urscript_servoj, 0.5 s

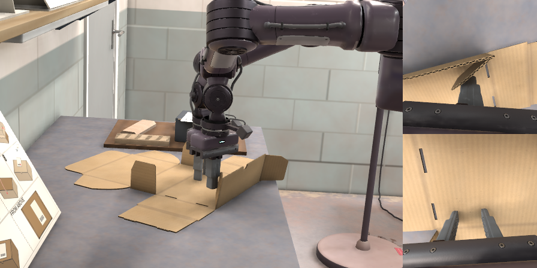R joints 81 -3 -113 47 -68 8 143, 565 -11 875, 0 0 -100, 1 100 0, 40. L joints 89 29 -112 93 -68 -3 131, 472 125 906, 0 0 -100, 38 93 0, 0. Torso joints 813. Base. Camera -140 1432 1412, 43 -87 -26, -89 -46 5
servoj([1.4221, -0.0447, -1.9657, 0.8126, -1.1787, 0.1480, 2.4963]) # right
rq_move(161) # right
servoj([1.5452, 0.5062, -1.9491, 1.6177, -1.1813, -0.0440, 2.2941]) # left
rq_move(255) # left
set_torso([0.813])
set_base([0.000, 0.000, 0.0000])

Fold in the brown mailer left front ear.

servoj([1.3958, -0.0545, -1.9801, 0.7857, -1.1569, 0.1538, 2.4791]) # right
rq_move(162) # right
servoj([1.4632, 0.4534, -1.9416, 1.5161, -1.1483, -0.0787, 2.3975]) # left
set_torso([0.812])
set_base([0.000, 0.000, -0.0004])
